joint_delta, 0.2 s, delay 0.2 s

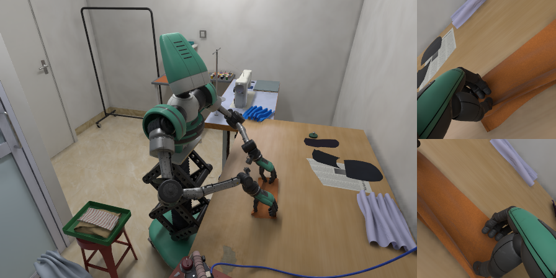R joints 39 47 -52 104 36 -56 31, 520 -158 816, 1 1 -100, 95 32 2, 51, tips 12 7 124, 21 72 125, 4 72 125, -13 73 122, -27 75 109. L joints 45 32 -66 108 13 -81 71, 480 59 815, 1 0 -100, -100 -8 -1, 7, tips 18 -50 120, 21 -73 125, 4 -72 125, -12 -73 122, -28 -75 109. Torso joints 275. Base. Camera 613 -1075 1731, -33 80 -51, 93 38 -1

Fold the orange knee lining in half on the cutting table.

R499500500499499502500503t499497500i500500500m500499500r500499500l500500500 L500500500499501500500520t497521504i500500500m500500500r500500500l500500500 B500500500
